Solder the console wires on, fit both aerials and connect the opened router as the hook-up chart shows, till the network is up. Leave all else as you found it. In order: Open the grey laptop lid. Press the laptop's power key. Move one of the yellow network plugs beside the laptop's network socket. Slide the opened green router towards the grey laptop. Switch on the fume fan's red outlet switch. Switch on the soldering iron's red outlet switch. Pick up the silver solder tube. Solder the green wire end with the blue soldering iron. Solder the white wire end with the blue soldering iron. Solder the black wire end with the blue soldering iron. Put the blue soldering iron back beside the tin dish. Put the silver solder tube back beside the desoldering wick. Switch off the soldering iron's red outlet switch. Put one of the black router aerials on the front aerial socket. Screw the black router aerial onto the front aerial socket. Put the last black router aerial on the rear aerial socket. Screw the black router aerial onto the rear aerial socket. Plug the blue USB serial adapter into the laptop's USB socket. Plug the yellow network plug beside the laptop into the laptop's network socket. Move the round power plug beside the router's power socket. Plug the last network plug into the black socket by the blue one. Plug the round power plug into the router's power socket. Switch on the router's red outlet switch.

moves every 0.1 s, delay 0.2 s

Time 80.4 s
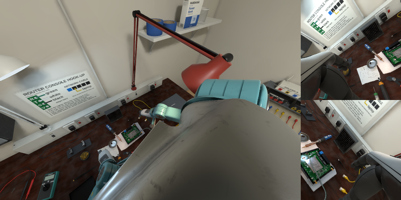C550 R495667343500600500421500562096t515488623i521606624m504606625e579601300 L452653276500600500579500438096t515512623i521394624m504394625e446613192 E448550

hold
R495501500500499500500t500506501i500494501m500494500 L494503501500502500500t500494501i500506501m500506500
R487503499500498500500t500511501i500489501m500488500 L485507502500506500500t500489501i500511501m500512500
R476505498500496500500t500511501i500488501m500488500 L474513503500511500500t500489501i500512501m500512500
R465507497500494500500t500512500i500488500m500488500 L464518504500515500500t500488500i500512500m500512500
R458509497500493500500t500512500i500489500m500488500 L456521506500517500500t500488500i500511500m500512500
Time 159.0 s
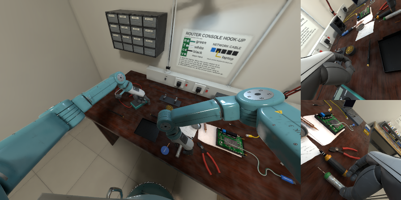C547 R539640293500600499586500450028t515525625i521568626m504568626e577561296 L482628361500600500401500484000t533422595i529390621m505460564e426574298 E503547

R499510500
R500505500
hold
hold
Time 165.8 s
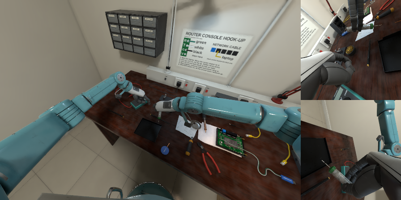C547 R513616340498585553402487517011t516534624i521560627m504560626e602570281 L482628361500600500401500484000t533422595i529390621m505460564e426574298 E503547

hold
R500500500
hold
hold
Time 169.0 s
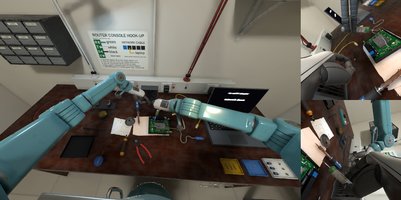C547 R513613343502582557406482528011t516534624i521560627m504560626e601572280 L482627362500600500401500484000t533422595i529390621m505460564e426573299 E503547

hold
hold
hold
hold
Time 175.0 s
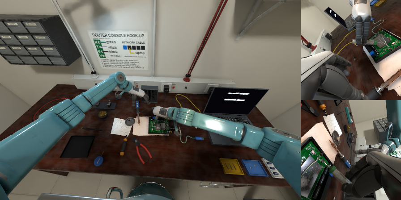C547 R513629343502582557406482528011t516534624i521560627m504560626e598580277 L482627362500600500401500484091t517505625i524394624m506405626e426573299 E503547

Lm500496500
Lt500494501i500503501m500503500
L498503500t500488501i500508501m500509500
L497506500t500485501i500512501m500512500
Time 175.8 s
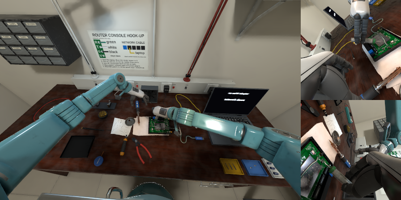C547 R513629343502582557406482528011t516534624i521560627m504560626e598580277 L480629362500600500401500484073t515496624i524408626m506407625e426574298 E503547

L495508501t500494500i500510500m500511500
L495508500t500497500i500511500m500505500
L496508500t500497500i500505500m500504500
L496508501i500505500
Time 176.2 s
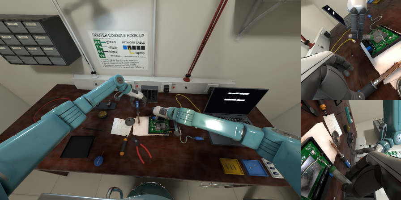C547 R513629343502582557406482528011t516534624i521560627m504560626e598580277 L479633363500600500401500484051t515486624i524417625m506421625e427575298 E503547

L496508501t500493499i500503499m500505499
L496508500t499500500i500502500m501500500
L498505500t499500500m500499500
Lt500502500
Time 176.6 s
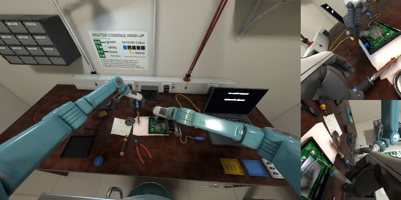C547 R513629343502582557406482528011t516534624i521560627m504560626e598580277 L477636363500600500401500484042t515481624i524424625m506425625e428576298 E503547

Lt500501500
hold
hold
hold
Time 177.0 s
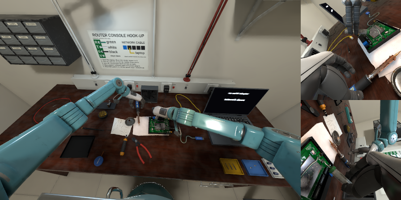C547 R513629343502582557406482528011t516534624i521560627m504560626e598580277 L477637363500600500401500484044t515482624i524423625m506423625e428576298 E503547

hold
hold
hold
hold
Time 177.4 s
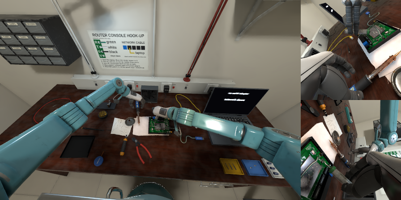C547 R513629343502582557406482528011t516534624i521560627m504560626e598580277 L477637363500600500401500484044t515483624i524423625m506423625e428576298 E503547

L500506501
L500512501501501500500
L500514501
L500513501
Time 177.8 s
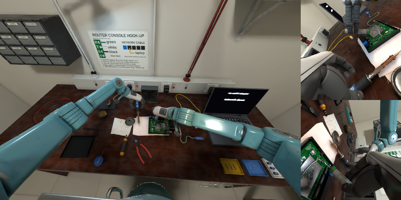C547 R513629343502582557406482528011t516534624i521560627m504560626e598580277 L477639363500600500401500484044t515483624i524423625m506423625e430576298 E503547

L500511501
L500508500
L500504500
hold
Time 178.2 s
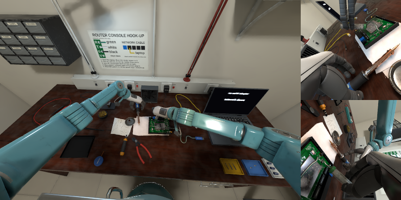C547 R513629343502582557406482528011t516534624i521560627m504560626e598580277 L476644364500600500401500485044t515483624i524423625m506423625e433576298 E503547

hold
hold
hold
Lt500499500i500502500m500501500
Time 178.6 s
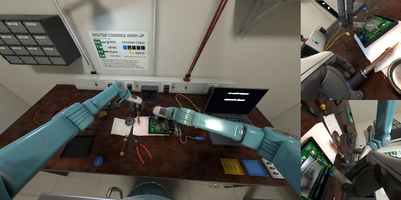C547 R513629343502582557406482528011t516534624i521560627m504560626e598580277 L477644363500600501401500485044t515483624i524423625m506423625e433576298 E503547

Lt500495500i500505500m500505500
Li500505500
Li500505500m500505500
Lt500496500i500505500m500505500
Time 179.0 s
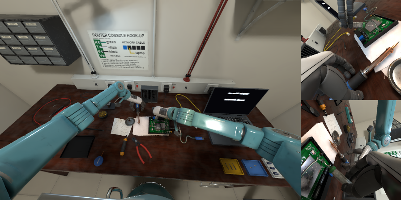C547 R513629343502582557406482528011t516534624i521560627m504560626e598580277 L477644363500600501401500485039t515480624i524427625m506426625e433576298 E503547

Li500505500m500505500
Lt500496500i500505500m500505500
Lt500496500i500505500m500505500
Lt500496500i500505500m500505500
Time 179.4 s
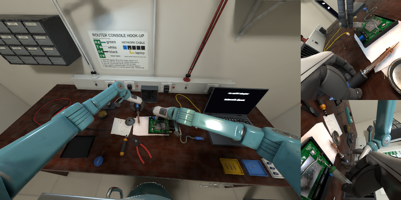C547 R513629343502582557406482528011t516534624i521560627m504560626e598580277 L477644363500600501401500485029t515476624i524432625m506432625e433576298 E503547

Lt500496500i500505500m500505500
Lt500496500i500506500m500505500
Lt500501500i500504500m501500500
Lt501491498i499504498m500504498
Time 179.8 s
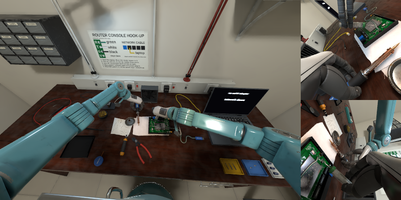C547 R513629343502582557406482528011t516534624i521560627m504560626e598580277 L477644363500600501401500485020t515473624i524438626m506437626e433576298 E503547

Lt502480494i498508497m500508496
Lt503470489i498512495m499513494
Li498513495
Li498515495m499514494
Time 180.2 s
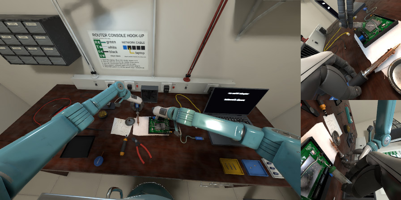C547 R513629343502582557406482528011t516534624i521560627m504560626e598580277 L476644363500600501401500485017t515471624i523439625m507438625e433577298 E503547

hold
hold
hold
hold
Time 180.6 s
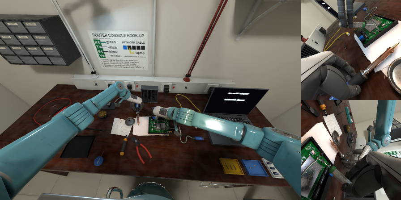C547 R513629343502582557406482528011t516534624i521560627m504560626e598580277 L477644363500600500401500485016t515470624i524440626m507438625e433577298 E503547

Lt505473490
hold
hold
Lt503473489
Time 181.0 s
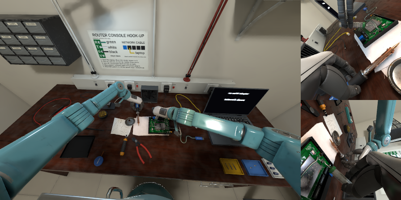C547 R513629343502582557406482528011t516534624i521560627m504560626e598580277 L477644363500600500401500485016t516470624i524440626m507439625e433577298 E503547

Lm499513494
Lt501473489
hold
hold
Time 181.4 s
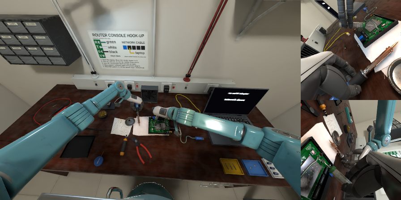C547 R513629343502582557406482528011t516534624i521560627m504560626e598580277 L477644363500600500401500485016t516470624i524439626m507439625e433576298 E503547

hold
hold
hold
hold
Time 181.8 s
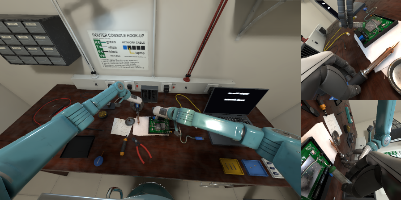C547 R513629343502582557406482528011t516534624i521560627m504560626e598580277 L477644363500600500401500485016t515470624i524440626m507439625e433576298 E503547

L500499500
L500495500
L500490500
L500483500
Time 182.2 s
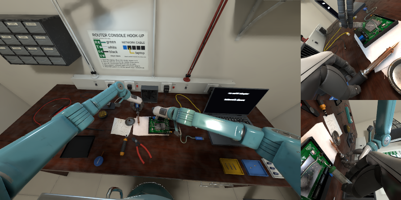C547 R513629343502582557406482528011t516534624i521560627m504560626e598580277 L477644363500600500401500485016t515470624i524440626m507439625e433576298 E503547

L500478499501500500500
L500478496505496501500
L500480491509492502500
L500482486512490503500e457504483
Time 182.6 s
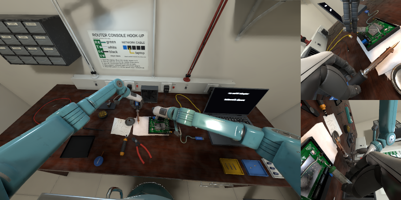C547 R513629343501582557406482528011t516534624i521560627m504560626e598580277 L477637363499600502401500484016t515470624i524440626m507439625e425577296 E503547

L501483483514488504500e461502483
L503484481516486504500
L504485481517486504500
L504485482517486504500
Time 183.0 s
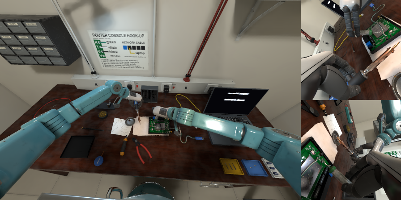C547 R513629343501582557406482528011t516534624i521560627m504560626e598580277 L476630358492598520405498468016t515470624i524440626m507439625e409579289 E503547

L503485483517486504500
L503485483518485504500
L502485484518485505500
L502486484517485505500
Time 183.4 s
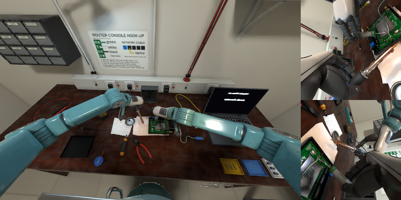C547 R513629343501582557406482528011t516534624i521560627m504560626e598580277 L477623351479589541414503449016t515470624i524440626m507439625e405584282 E503547

L502486484517485505500
L503487484518485505500
L503489483518486505500
L504495485514488504500
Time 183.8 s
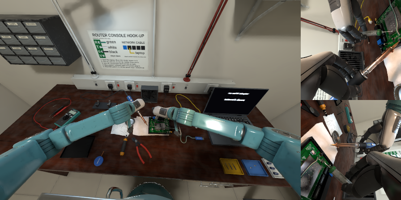C547 R513629343502582557406482528011t516534624i521560627m504560626e598580277 L477616345464575555426513434016t515470624i524440626m507439625e410592277 E503547

L505506490507493503500
L505510495
hold
L501501499501500501500
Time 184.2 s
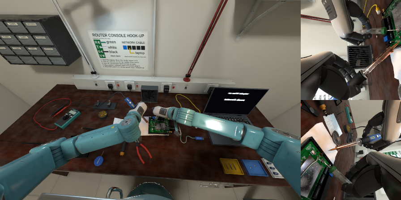C547 R513629343502582557406482528011t516534624i521560627m504560626e598580277 L479616340453564560435521427016t515470624i524440626m507439625e416598274 E503547

hold
hold
hold
hold
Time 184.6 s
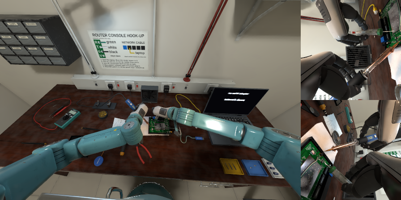C547 R513629343502582557406482528011t516534624i521560627m504560626e598580277 L479617340452563561435521427016t515470624i524440626m507439625e416598274 E503547

hold
hold
hold
L500500500
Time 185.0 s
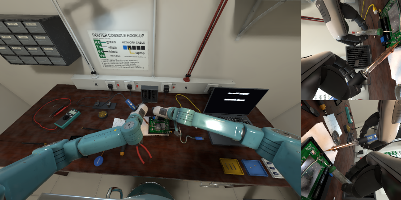C547 R513629343502582557406482528011t516534624i521560627m504560626e598580277 L479617340452563561435521427016t515470624i524440626m507439625e416598274 E503547

hold
hold
hold
hold
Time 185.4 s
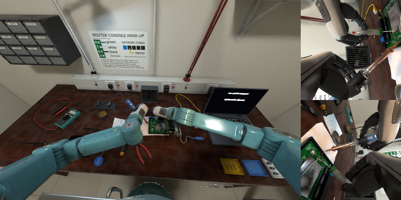C547 R513629343502582557406482528011t516534624i521560627m504560626e598580277 L479617340452563561435521427016t515470624i524440626m507439625e416598274 E503547

hold
hold
hold
hold
